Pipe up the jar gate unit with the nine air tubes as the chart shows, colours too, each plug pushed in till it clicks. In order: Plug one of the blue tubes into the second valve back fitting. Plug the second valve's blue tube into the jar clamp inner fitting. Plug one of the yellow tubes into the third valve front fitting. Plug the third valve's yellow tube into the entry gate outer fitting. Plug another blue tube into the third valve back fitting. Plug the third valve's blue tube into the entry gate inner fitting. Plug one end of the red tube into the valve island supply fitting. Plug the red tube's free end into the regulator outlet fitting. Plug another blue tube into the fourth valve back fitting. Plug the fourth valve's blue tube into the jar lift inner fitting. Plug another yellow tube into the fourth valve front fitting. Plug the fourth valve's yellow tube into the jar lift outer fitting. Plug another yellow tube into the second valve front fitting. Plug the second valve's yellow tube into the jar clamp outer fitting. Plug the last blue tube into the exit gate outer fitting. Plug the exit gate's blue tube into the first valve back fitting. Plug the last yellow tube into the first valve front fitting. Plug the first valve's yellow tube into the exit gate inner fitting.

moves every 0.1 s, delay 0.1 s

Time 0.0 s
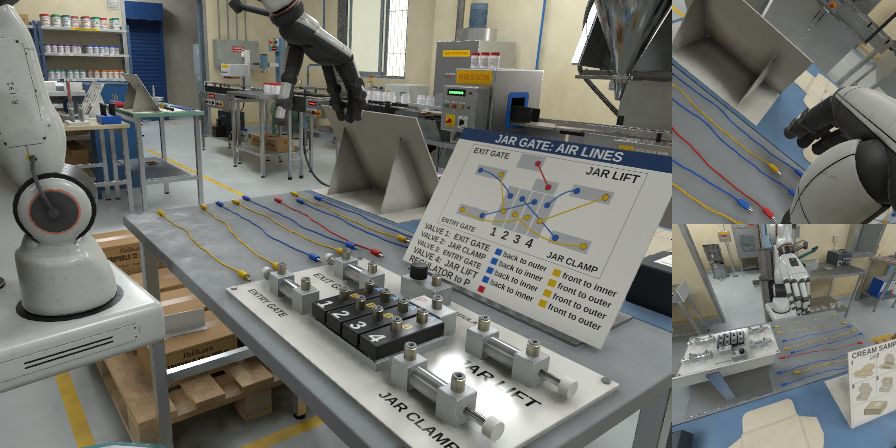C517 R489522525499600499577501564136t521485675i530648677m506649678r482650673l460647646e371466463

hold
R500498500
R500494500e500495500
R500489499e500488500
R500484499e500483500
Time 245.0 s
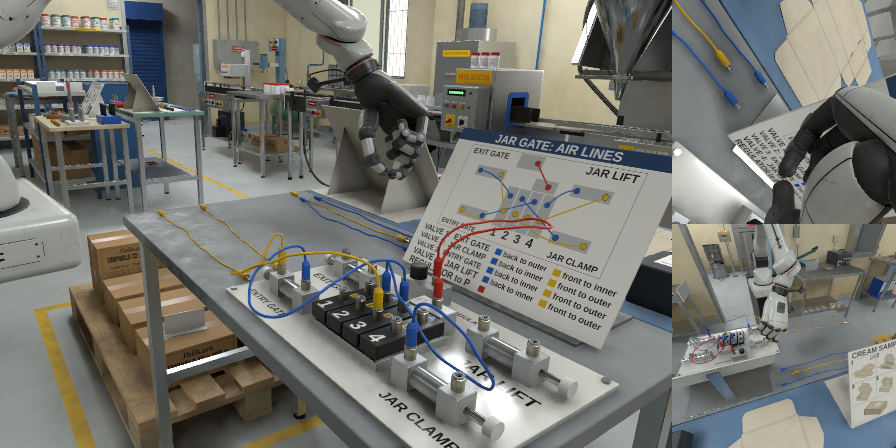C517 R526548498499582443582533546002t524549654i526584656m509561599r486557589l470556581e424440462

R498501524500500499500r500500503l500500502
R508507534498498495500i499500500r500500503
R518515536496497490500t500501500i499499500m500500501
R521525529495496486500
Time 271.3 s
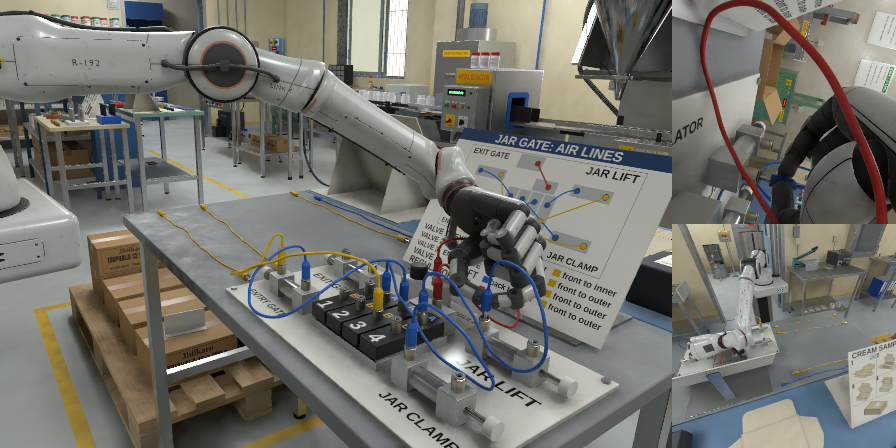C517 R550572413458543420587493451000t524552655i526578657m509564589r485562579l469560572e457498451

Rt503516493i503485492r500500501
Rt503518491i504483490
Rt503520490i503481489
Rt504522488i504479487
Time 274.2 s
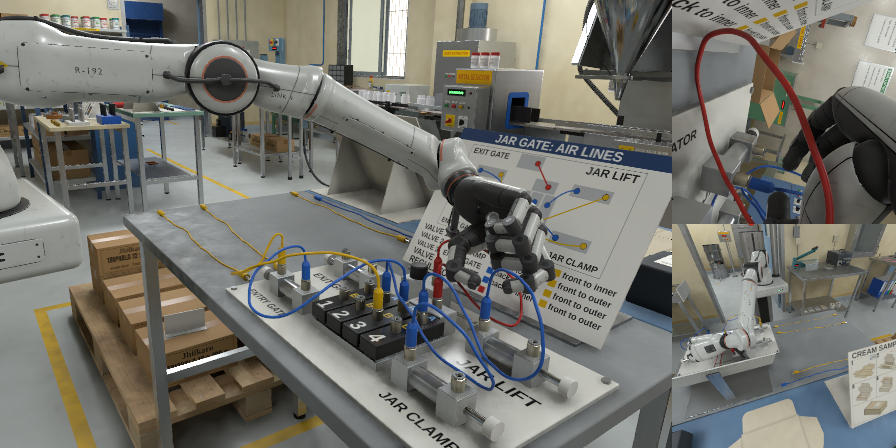C517 R553567419459543420587493452015t524540655i524591657m509561605r486557594l469556582e457502453

R499448515501493500500t500503500
R494453521501493501500l500500502
R488464533501492501500t500503500
R483475543502491501500
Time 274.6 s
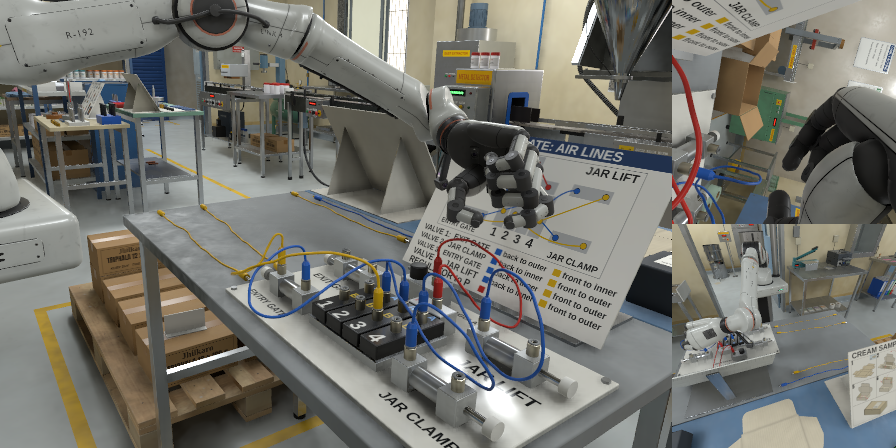C517 R553547427468544416592494461012t524542655i525590657m509561605r486557594l470556584e453480456

R480485548502490501500
R479492548502490501500
R478497549502490501500
R477497549502489501500
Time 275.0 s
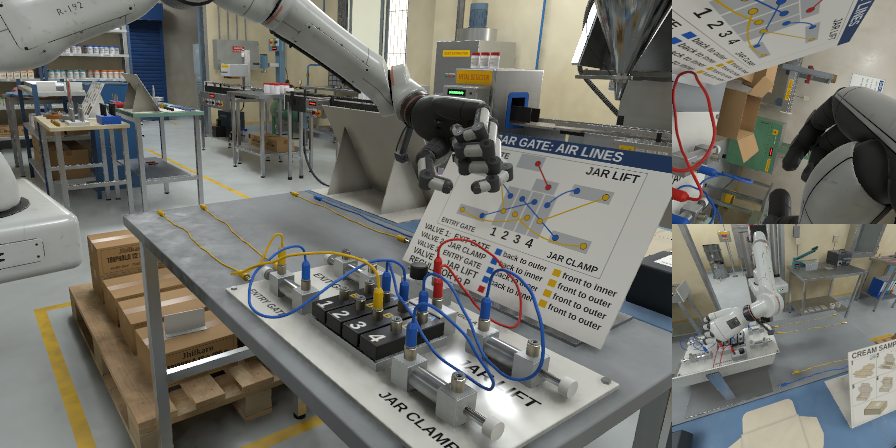C517 R546541448481546413597495477011t524543654i525590657m509561605r486557594l470556585e444465463

R478498549502489501500
R478498549502489501500
R478498548502489502500
R478497547502488502500
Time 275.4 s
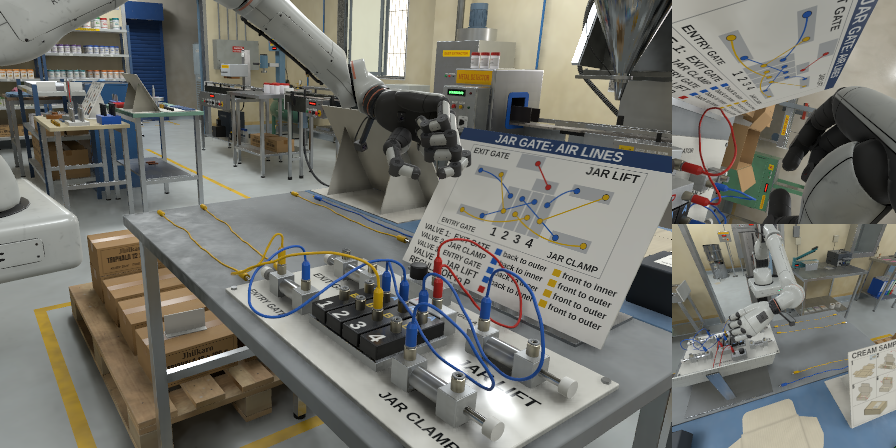C517 R537541470497548412600497495011t524543654i525590657m509561605r486557594l470556585e435457470

R479498547503488501500
R479498548503488501500
R481499549503488502500
R485500549502488501500
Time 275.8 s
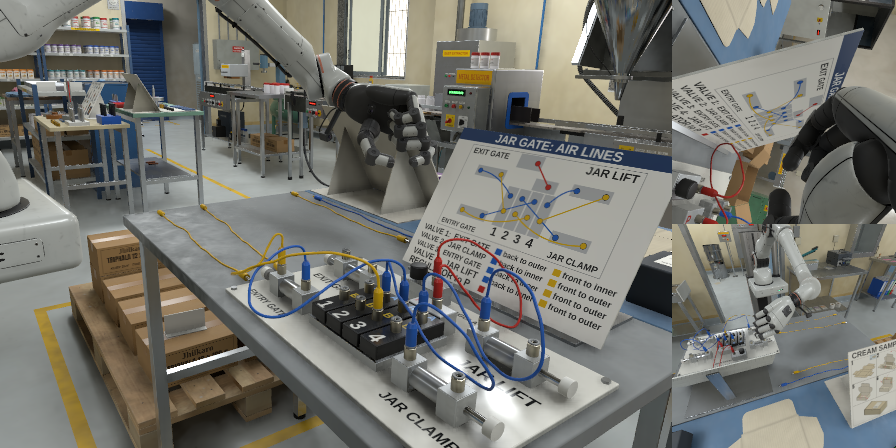C517 R530540492512550415599499514011t524543654i525590657m509561605r486557594l470556585e426452476

R491502550502488501500
R498506549503489501500
R507511547503489501500
R514517542503489501500
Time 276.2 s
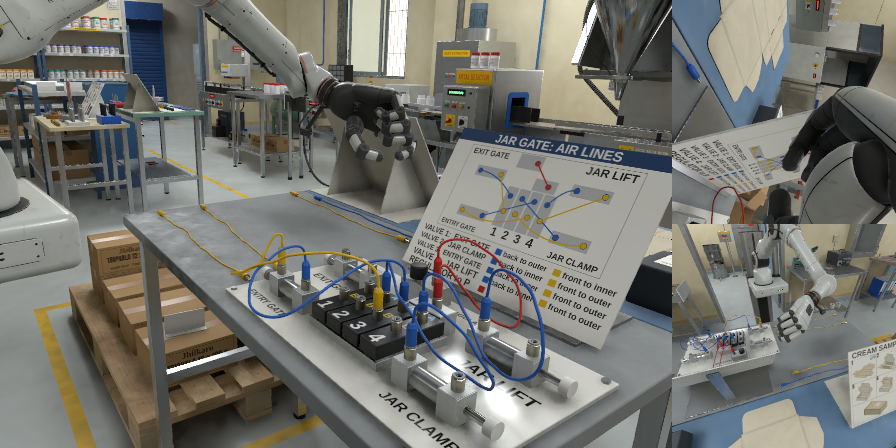C517 R528542515526553419595500531011t524543654i525590657m509561605r486557594l470556585e421455482

R517527535503489501500
R516537529503489500500
R512544521502490500500
R509547516502491500500
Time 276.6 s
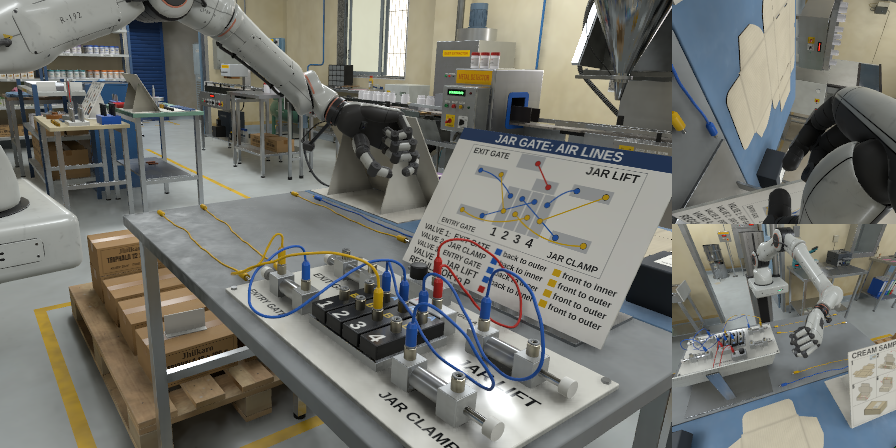C517 R535556530536555425590501544011t524544654i525590657m509561605r486557594l470556585e424468489

R508549513503491500500
R508549511503492500500
R506541508502494499500
R504531505502496499500
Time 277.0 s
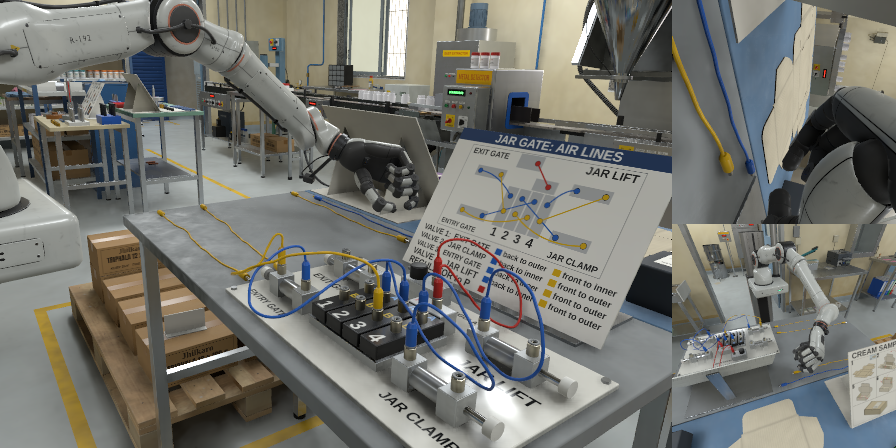C517 R539577537544557430584501554011t524544654i525590657m509561605r486557594l470556585e427482492

R503516502
R502504499
hold
hold
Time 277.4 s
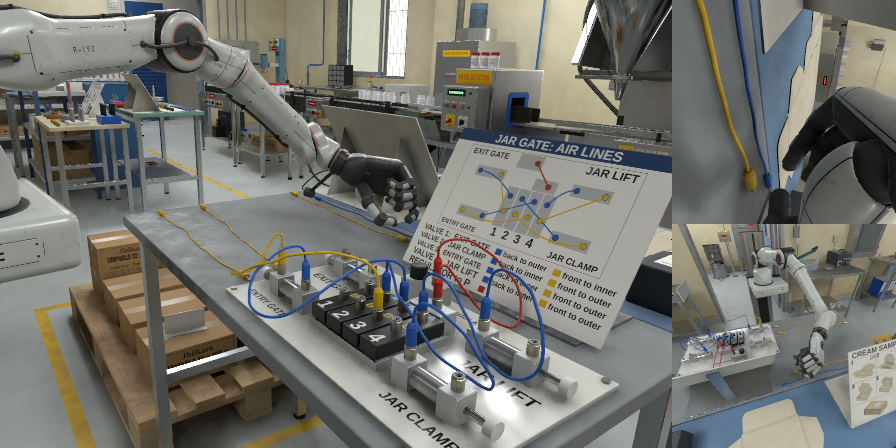C517 R540583538546557432583500556011t524544654i525590657m509561605r486557594l470556585e428489493

hold
hold
R501499498
hold
hold
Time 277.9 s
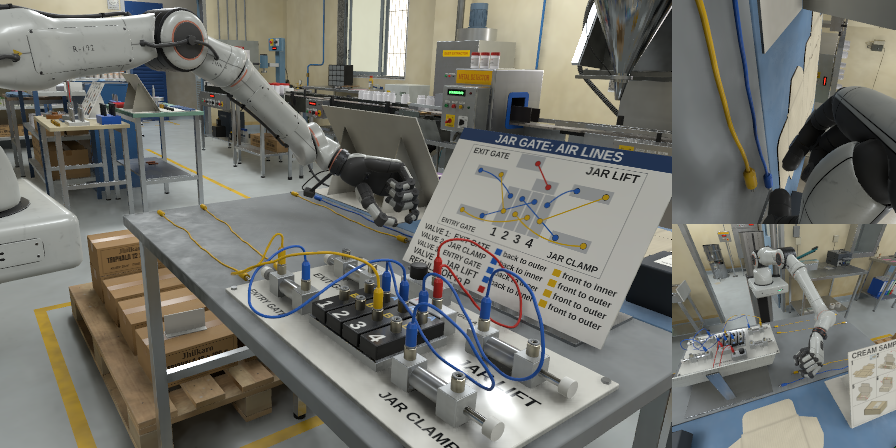C517 R540583538546557432583500556011t524544654i525590657m509561605r486557594l470556585e428488492

hold
R501508495
R502516492499500501500
R501517493
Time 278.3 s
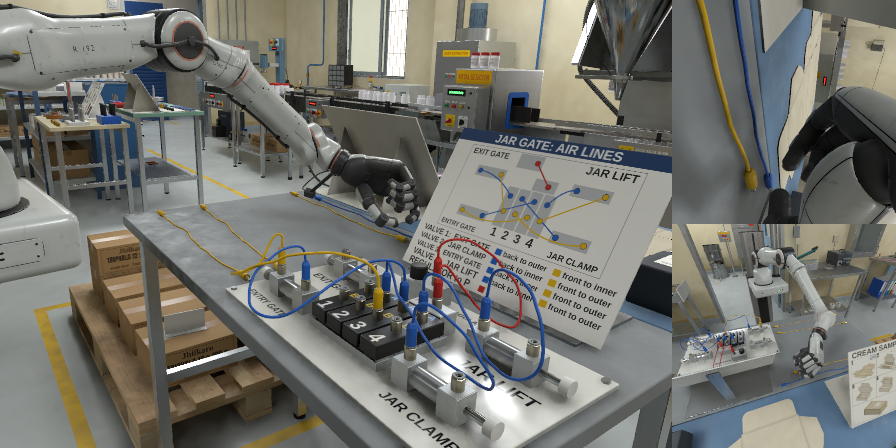C517 R540585538546557432583500556011t524544654i525590657m509561605r486557594l470556585e429489492

R500512496
R500508498
R500505499
R500503499
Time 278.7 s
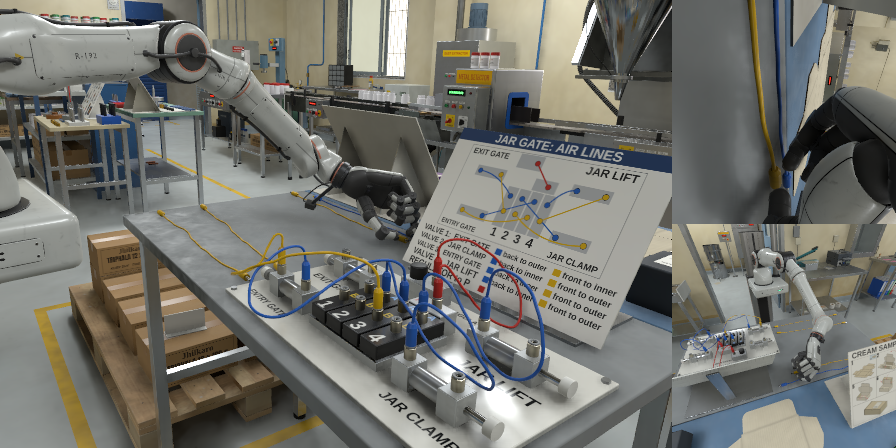C517 R541591536545557431583501556011t524544654i525590657m509561605r486557594l470556585e430493492

hold
hold
hold
hold
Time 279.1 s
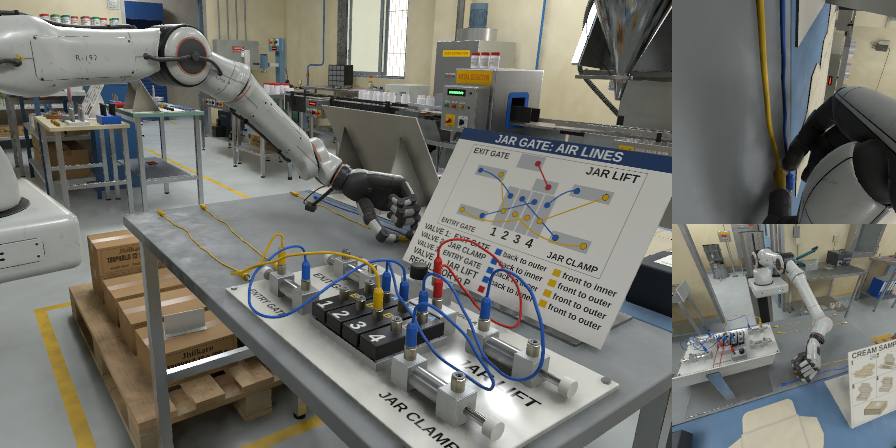C517 R541592536545557431583501556011t524544654i525590657m509561605r486557594l470556585e430494492

Rt500503500i501495500
hold
R499498499t500503500i501494500
Rt500503500i500494500
Rt500503500i500494500
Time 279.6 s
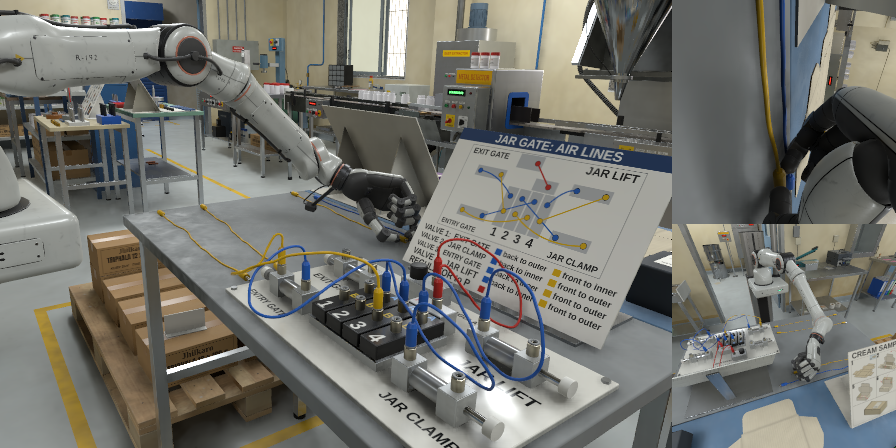C517 R541592536545557432583501556006t525546655i526585657m509561605r486557594l470556585e430494492

Rt500503500i501494500
Rt500503500i501494499
Rt500504500i500497499
Rt500500499
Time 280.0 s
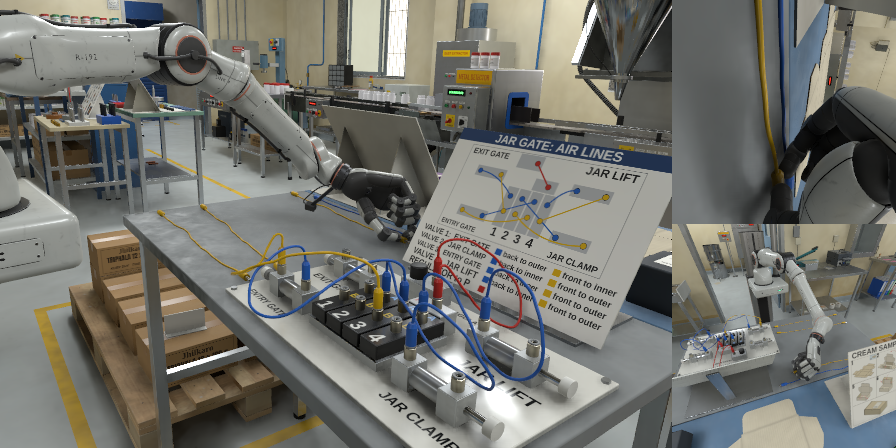C517 R541592536545557432583501556000t525550655i526579657m509561605r486557594l470556585e430494492

Rt501503498i501496498m500500499r500500498l501500498
Rt501506497i502492496m500500495r500500496l501500496
Rt501509496i502490495r500500496
Rm500500495r500500496l501501496
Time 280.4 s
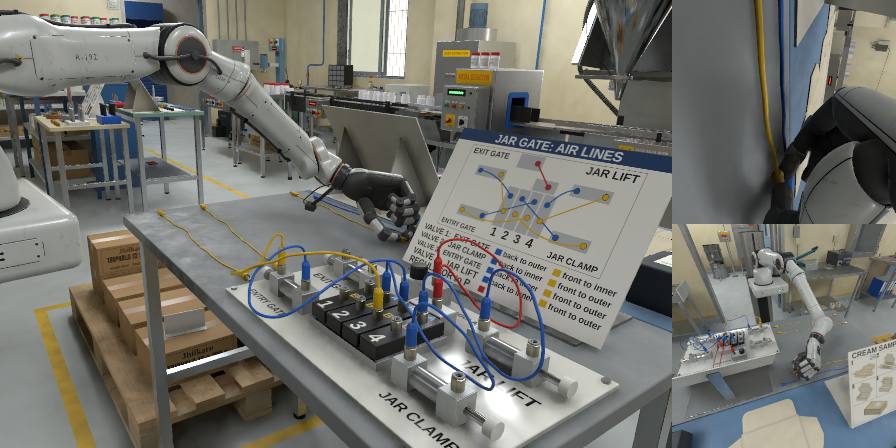C517 R541592536545557432583501556000t525550654i527578657m509561603r486557592l470556583e430494492

Rt501509497m500500496r500500496l501501496
Rt500506498i500494497m500500496r500500496
Rt500505498i500495498m500500496r500501496l500501497
Rm500500496r500501496l500501497
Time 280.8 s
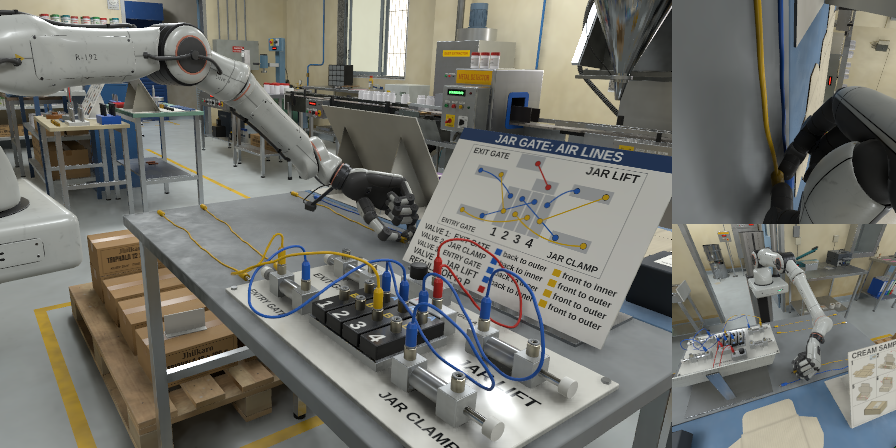C517 R541592536545557432583501556000t525550655i526577657m509562597r486557587l470557578e430494492

Rm500500496r500501496l500501497
R499497498m500501496r499501496l500501497
R496492496
R493491494m500502498r499502498
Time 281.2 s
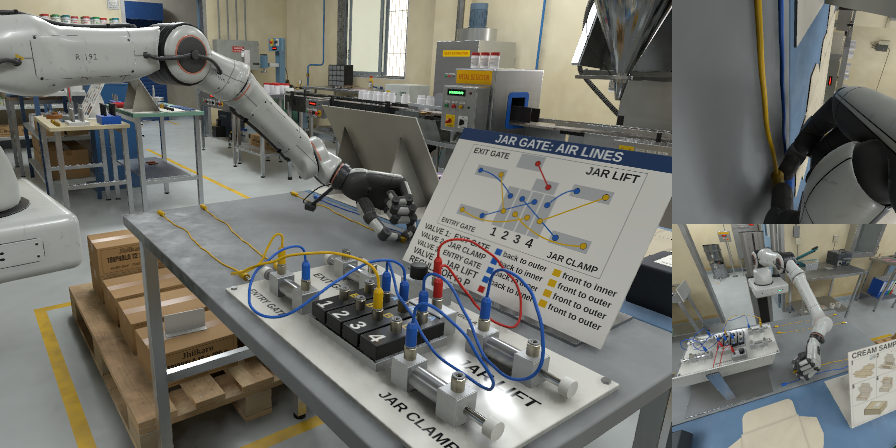C517 R541591536545557432583501556000t524550655i526577657m509562592r486558582l470559574e429493492

R491494493
R491499493m500501499r500502499
R492502494r500502499
R495504495
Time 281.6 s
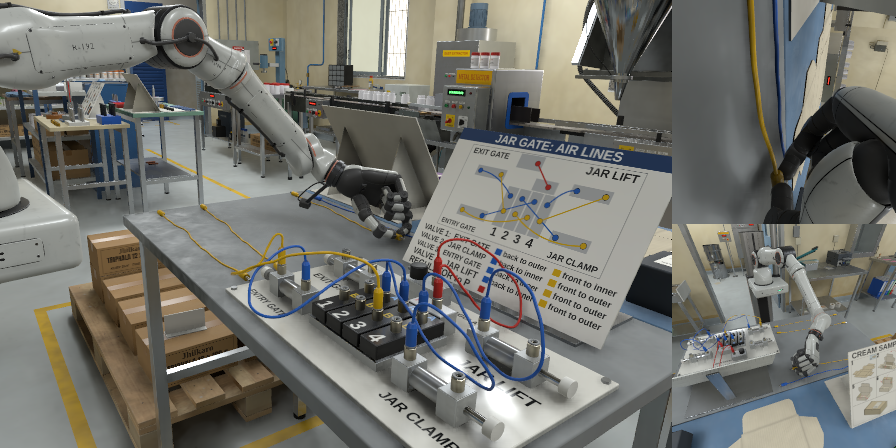C517 R537589534546557432583501556000t524550655i526577657m509564590r486560580l469559573e429487492

R498505497
R499504499
hold
hold
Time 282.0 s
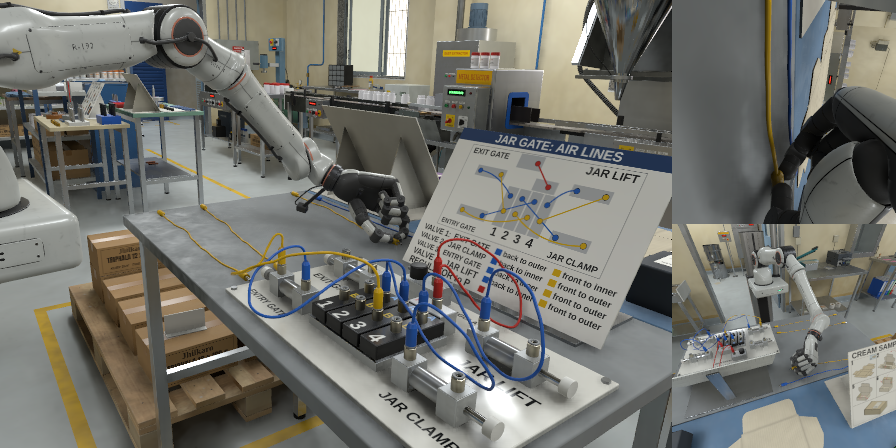C517 R536592533546557432583501556000t524550655i526577657m509564589r486561580l469559573e428487492

hold
hold
R500499499t501504498i501496498
R500498499t500501499i500499499
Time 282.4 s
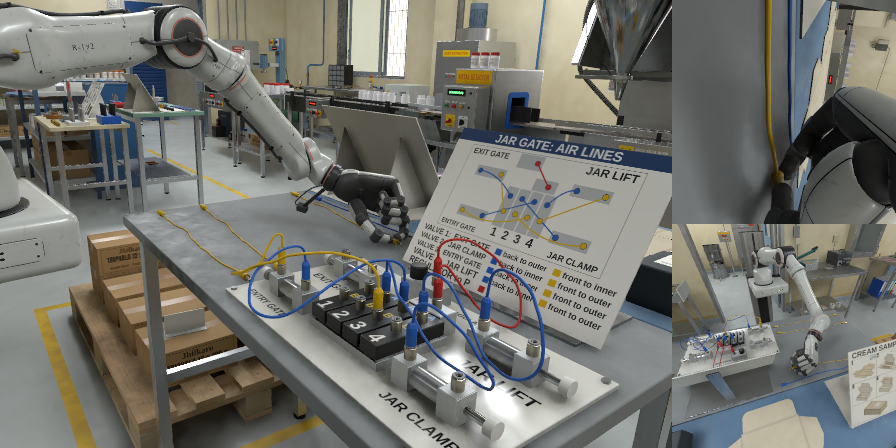C517 R536592533545557432583501556000t524550655i526577657m509564589r486561580l469559573e428487492

Rt500499500i500501500
R499497499t500499500i500502500
R499495499t500498500i500502500
R500493499t500497500i500503500
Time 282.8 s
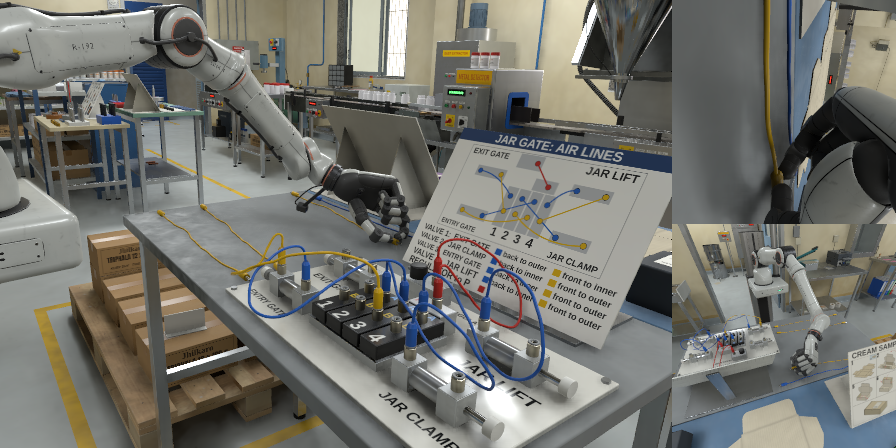C517 R536591533545557432583501556001t524549655i526579657m509564589r486561580l469559573e428487492

R500487499t500493500i499509500m500498506r500498505l500498505
R500482500i498510499m500497510
R498483503501501500500t501497500i499507499m500498511r500496506l501496505
R497488505m500500509r500498507l501499506
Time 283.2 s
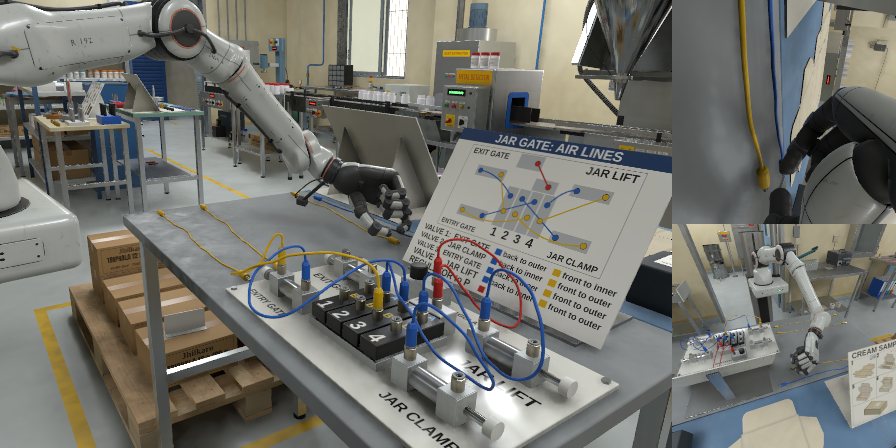C517 R536586533546557432583501556010t524543654i525587657m509562595r486559584l469557577e428483492

R498493504t500501500m500500503r500499506l501499505
Rm500501503r500501505l500501504
Rr500500503l501500503
Rm500501502
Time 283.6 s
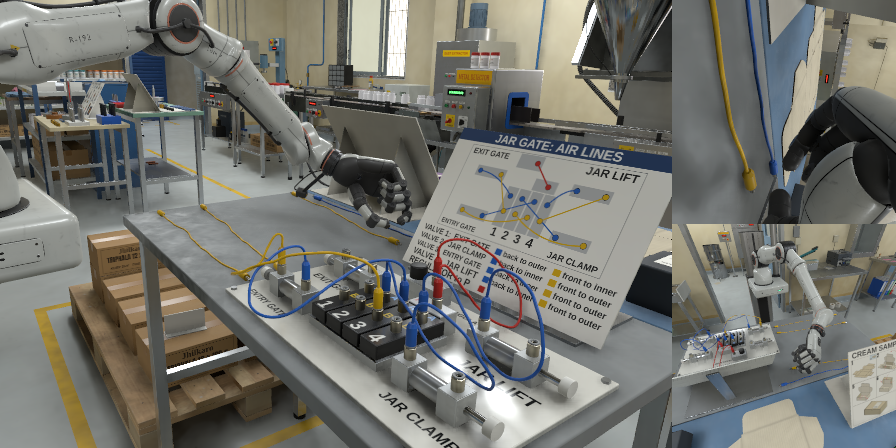C517 R535583535545558432583501555011t524543654i525590656m509561603r486557591l469555583e427482492

R500501498r500500501
R500508495500500499500r500500501
R501515492
R500517493
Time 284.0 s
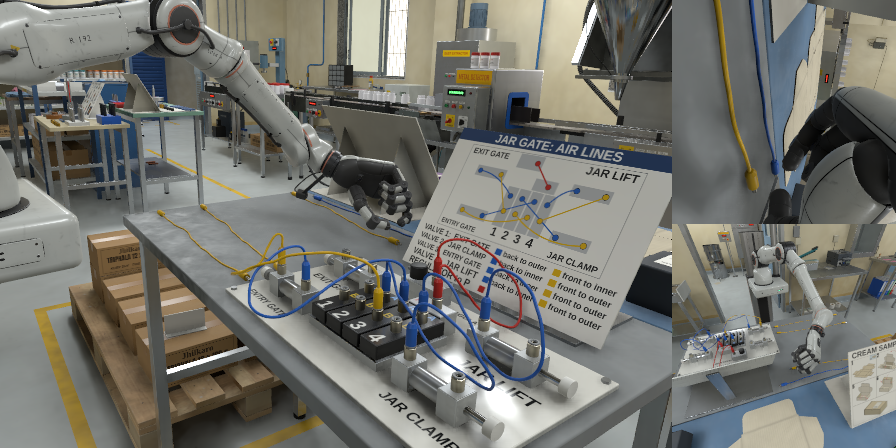C517 R535585534545557432583500555011t524543655i525590656m509562605r486557593l470555585e427483492

R500514496
R500510498499500500500
R500507499
R500503500
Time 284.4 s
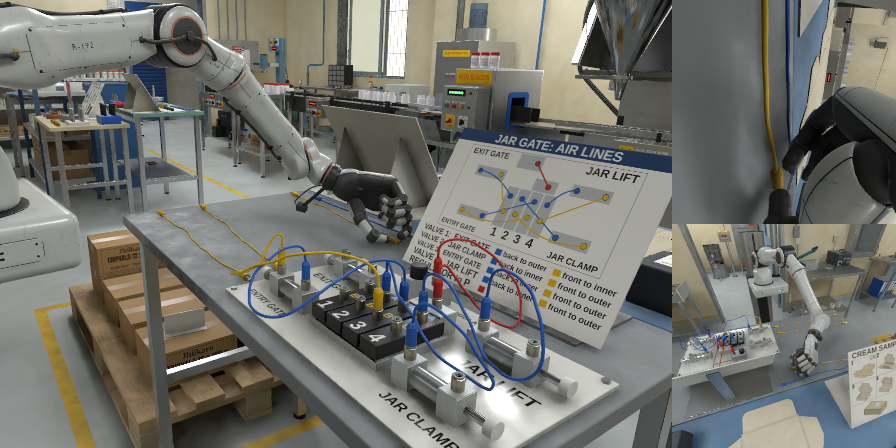C517 R536592532545557431583501555011t524543655i525590656m509562605r486557594l470555585e428487492

R499503499
hold
R500501499501500500500
Rt502500500
Rt502500501
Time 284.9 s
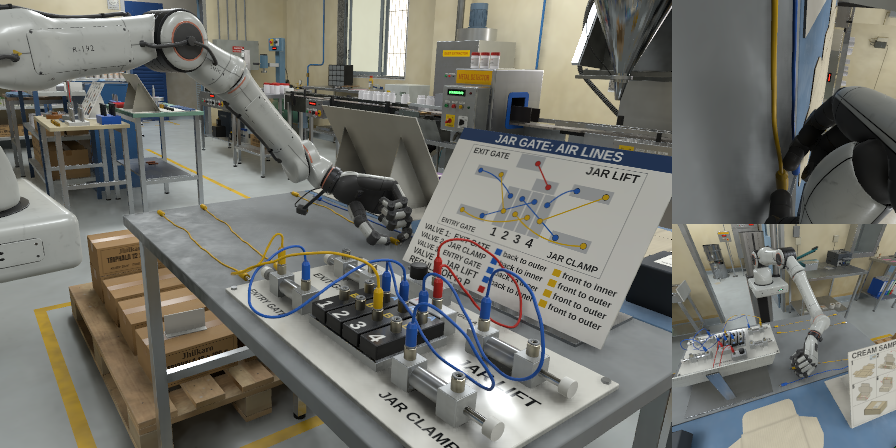C517 R536593532545557431583500555011t523543654i525590656m509562605r486557594l470555585e428488493

R499501498t502502500i500498500
Rt501505500i500496500
Ri500495500
Ri500495500
Rt501502500i501495500
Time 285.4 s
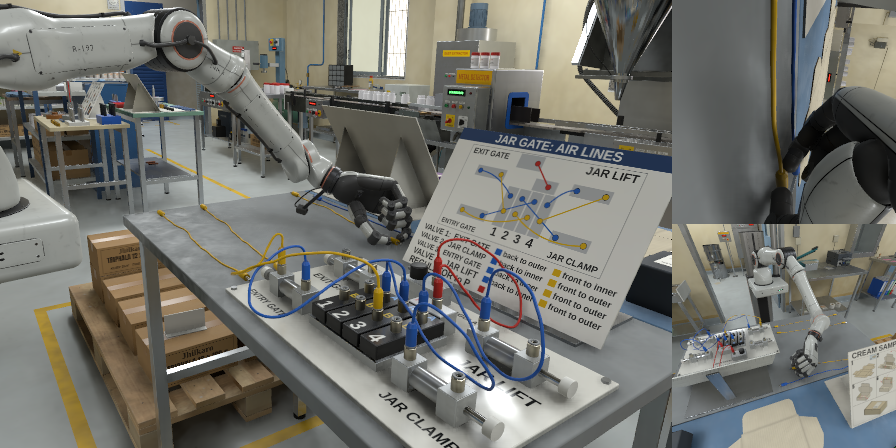C517 R536593532545557431583500555007t523547654i525587656m509562605r486557594l470555585e428488492

Rt501502500i501495500
Rt501503500i501495500
Rt500503500i500495500
R499502498t500504500i500495500
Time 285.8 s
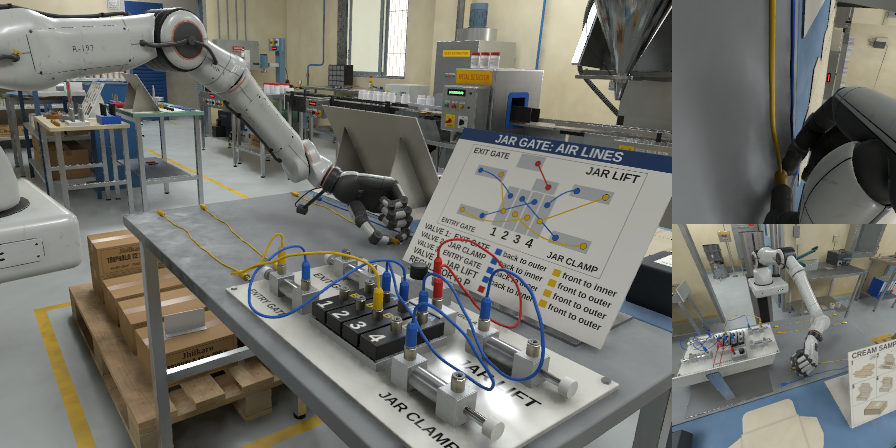C517 R536592533545557431583500555002t524549654i526583657m509562605r486557594l470555585e428488492

Rt500499500i500499499
Rt502507496i502492495m500500498r500500498l500500498
Rt503516491i504484490m500500495r500500496l501500496
R499501498t503522488i504479487r500500496
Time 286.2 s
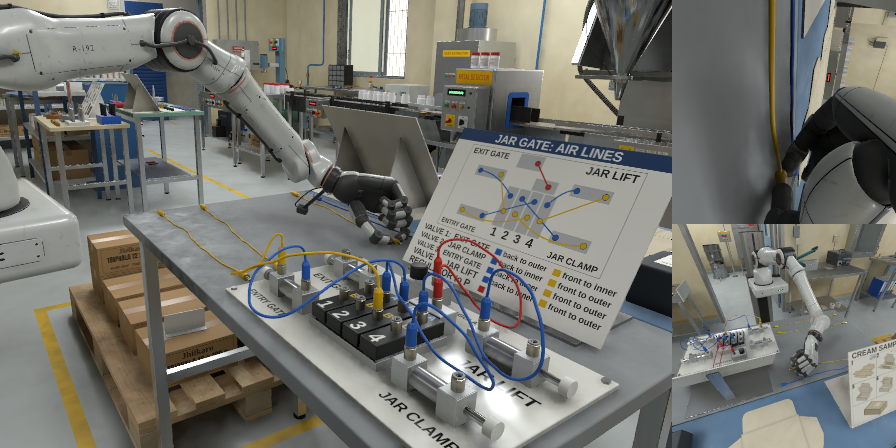C517 R536592533545557431583500555000t524551654i526581656m509562604r486557593l470555584e428488492

R498497498t503521489i503480488m500500495r500500496l501501496
R497491497i502479488m500500496r500500496l501501496
R498476496501500498500t503520491i502480489m500500496r500500496
R498461494504499497500t503516492i503484491m500500496r500501496l500501497
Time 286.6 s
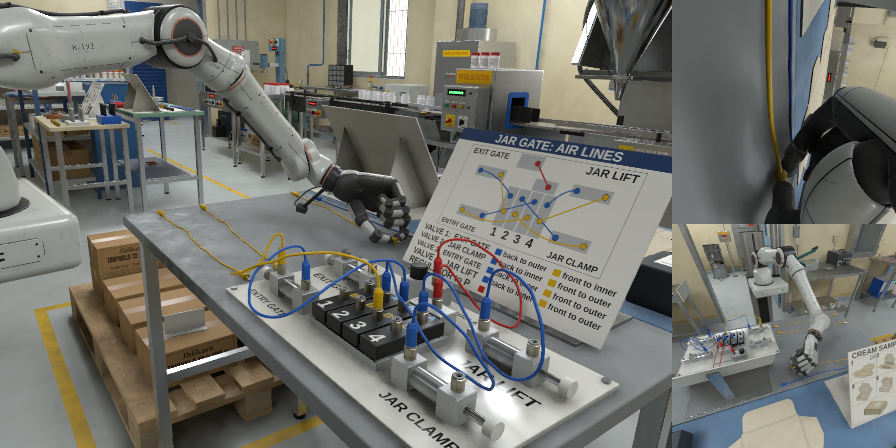C517 R535591532545557431583500555000t524552654i526580656m509562598r486557588l470556579e428486492

R496451491508499495500t503512495i502488494m500500496r500501496l500501497
R495446486511499494500t503510495i502489494m500500496r499501496l500501497
R493446480513498494500t503513494i503487493m500500496r499501496l500501497
R491449473515498494500t502515492i503485492m500501497
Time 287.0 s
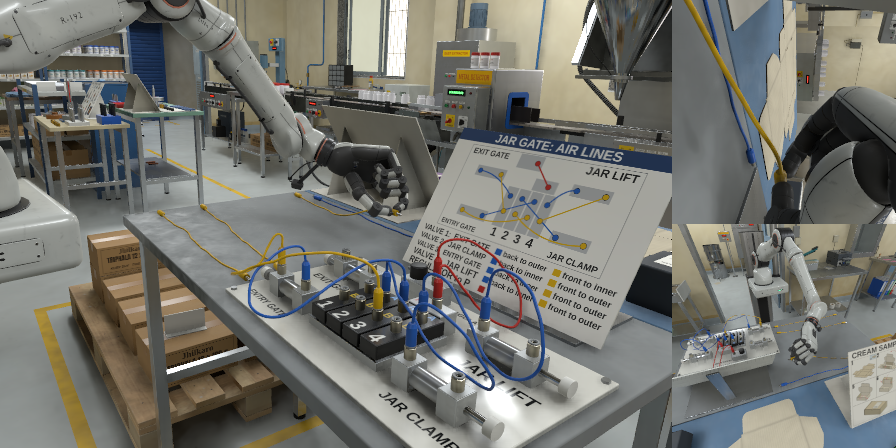C517 R534572529552560439581487557000t524552654i526579657m509562592r486558583l470558575e425465487

R488456464516498495500t502518491i503483490m500502498r500502498l500501498
R486463456517499497500t503520489i503481488r500502499l500501499
R488474451518500500500t503522488i504479487r500502499
R491483451518501501500r499502499
